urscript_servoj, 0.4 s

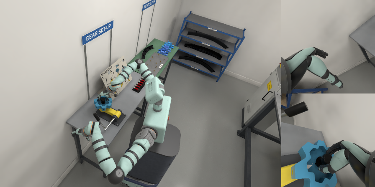R joints 114 64 -101 117 -124 57 -131, 509 -102 163, 1 -1 -100, 91 41 0, 43, tips 12 11 104, 17 68 105, 3 67 105. L joints 54 91 -22 119 108 -94 73, 478 332 245, 0 0 -100, -100 0 0, 81, tips 13 10 103, 18 -89 104, 3 -89 105. Torso joints 230. Base. Camera 98 860 1301, 8 -72 -69, -96 -25 15
servoj([1.9892, 1.1163, -1.7568, 2.0356, -2.1693, 0.9872, -2.2899]) # right
rq_move(118) # right
set_thumb([0.012, 0.011, 0.104]) # right
set_index([0.017, 0.068, 0.105]) # right
set_middle([0.003, 0.067, 0.105]) # right
servoj([0.9444, 1.5929, -0.3911, 2.0706, 1.8824, -1.6461, 1.2752]) # left
rq_move(0) # left
set_thumb([0.013, 0.010, 0.103]) # left
set_index([0.018, -0.089, 0.104]) # left
set_middle([0.003, -0.089, 0.105]) # left
set_torso([0.230])
set_base([0.000, 0.000, 0.0000])

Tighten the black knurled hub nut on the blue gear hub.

servoj([1.9743, 1.1332, -1.7487, 2.0282, -2.1339, 0.9475, -2.3336]) # right
set_thumb([0.012, 0.012, 0.104]) # right
set_middle([0.004, 0.068, 0.105]) # right
servoj([0.9473, 1.5918, -0.3931, 2.0714, 1.8825, -1.6494, 1.2779]) # left
set_base([0.000, 0.000, -0.0001])
